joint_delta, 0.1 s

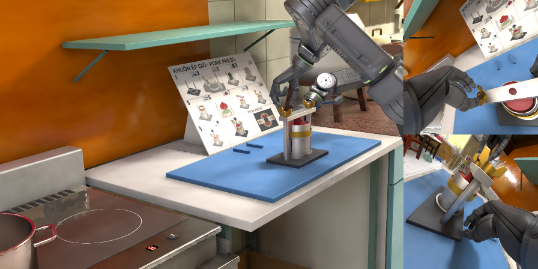R joints 88 47 -98 94 127 -38 -49, 532 -78 67, 2 27 -96, 24 93 27, 6, tips 13 29 105, 20 47 106, 5 47 106, -8 34 55, -18 33 50. L joints 141 20 -126 115 92 -71 109, 484 76 205, 0 0 -100, -91 -41 0, 21, tips 12 -23 104, 20 -56 105, 5 -56 105, -8 -34 56, -18 -33 50. Torso joints 703. Base. Camera -406 1464 533, 64 -73 -24, -76 -65 -5

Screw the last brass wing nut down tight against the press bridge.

R450472528462532478421494t501514495i498493497m500493496r500500498l500500498 L529392449422638447644501t500500500i500500500m500500500r500500501l500500500 B500500500
